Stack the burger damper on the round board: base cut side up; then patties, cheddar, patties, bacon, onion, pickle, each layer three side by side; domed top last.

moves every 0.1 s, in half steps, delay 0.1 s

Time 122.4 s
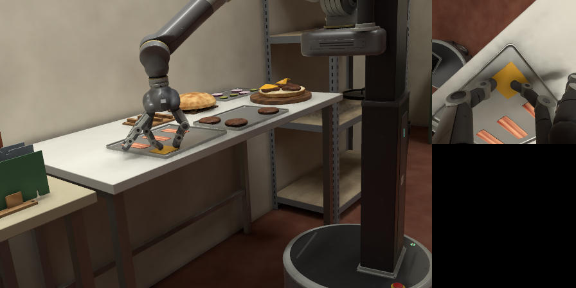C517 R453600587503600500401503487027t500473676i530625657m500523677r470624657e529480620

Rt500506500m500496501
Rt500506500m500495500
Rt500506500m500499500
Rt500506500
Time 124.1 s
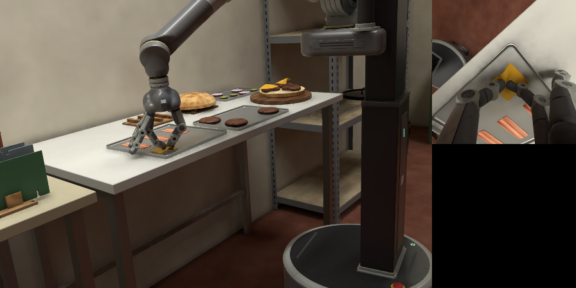C517 R453600587503600500401503487000t500491674i530606671m500514676r470610668e529480620

Rr500492505
Rr500493504
hold
hold
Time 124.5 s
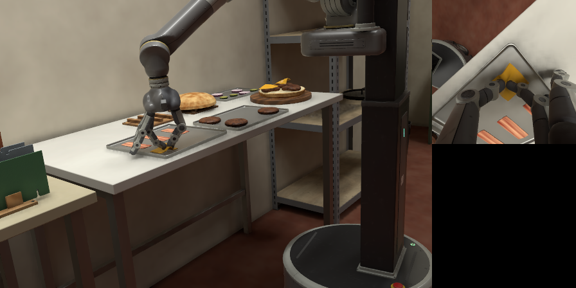C517 R453600587503600500401503487000t500491674i530606672m500514676r470601674e529480620

R500502500r500498501
R500498500
R502494501
R502488501r500499500
R496472500500500504500
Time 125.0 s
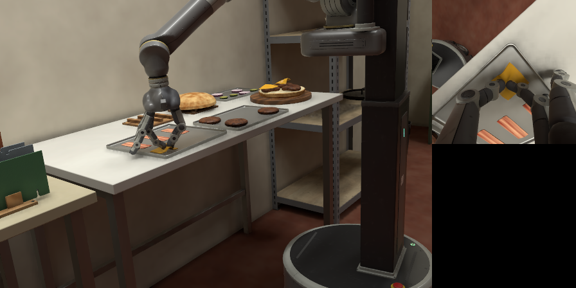C517 R453599587503600500401503487000t500492674i530606672m500513676r470598675e529480620

R491454499499500506500t500504499i500502498m500495499r500499500
R489436503t500499502i500519485m500503503r500528481
R493454505m500501503
R498484503500502500500m500499502
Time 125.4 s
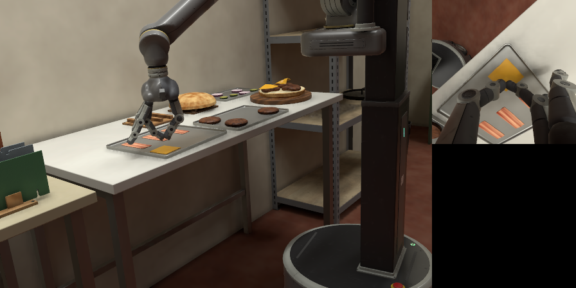C517 R451590587500600499401500487000t500492674i530607671m500513676r470603672e531473620

Rm500496500
Rm500494499
Rm500494500
R502496501t500491500i500505496m500503500
